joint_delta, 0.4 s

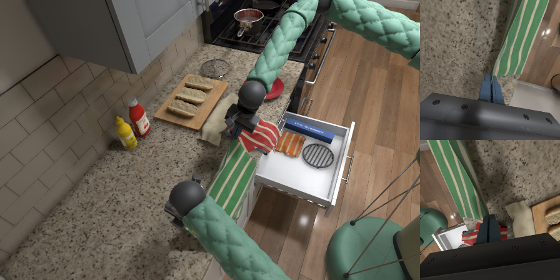R joints 107 40 -111 107 84 -71 3, 814 -150 590, 27 -2 -96, 87 -43 25, 2. L joints 83 37 -77 82 81 -82 -71, 962 190 588, 21 -15 -97, -88 40 -25, 2. Torso joints 717. Base. Camera 796 518 1366, 11 -64 -76, -99 -7 -8

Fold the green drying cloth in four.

R472496506440514514442498 L496448496414497497465499 B500500500
